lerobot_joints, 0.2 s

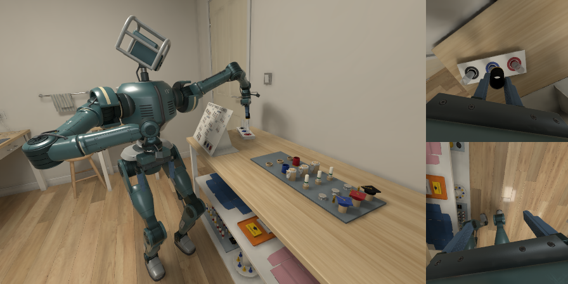R joints 70 48 -75 121 -101 97 -110, 379 -173 108, 0 0 -100, 0 -100 0, 110. L joints 130 48 92 76 -121 -68 -92, 104 737 167, 7 3 -100, 44 -90 1, 31. Torso joints 360. Base. Camera 986 -440 484, -69 63 -34, 69 73 -5
{"right_j1.pos": 69.9, "right_j2.pos": 48.2, "right_j3.pos": -74.6, "right_j4.pos": 120.9, "right_j5.pos": -101.3, "right_j6.pos": 96.8, "right_j7.pos": -109.8, "right_grip.pos": 100, "left_j1.pos": 130.1, "left_j2.pos": 47.7, "left_j3.pos": 91.9, "left_j4.pos": 76.5, "left_j5.pos": -121.0, "left_j6.pos": -67.9, "left_j7.pos": -92.1, "left_grip.pos": 28, "t1.pos": 359.7, "forward.pos": 0.0, "left.pos": 0.0, "turn_left.pos": 0.0}

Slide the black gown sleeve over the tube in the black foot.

{"right_j1.pos": 70.0, "right_j2.pos": 48.2, "right_j3.pos": -74.6, "right_j4.pos": 120.9, "right_j5.pos": -101.3, "right_j6.pos": 96.9, "right_j7.pos": -109.7, "right_grip.pos": 100, "left_j1.pos": 134.8, "left_j2.pos": 56.1, "left_j3.pos": 83.8, "left_j4.pos": 68.0, "left_j5.pos": -119.0, "left_j6.pos": -71.9, "left_j7.pos": -95.6, "left_grip.pos": 28, "t1.pos": 359.7, "forward.pos": 0.0, "left.pos": 0.0, "turn_left.pos": 0.0}
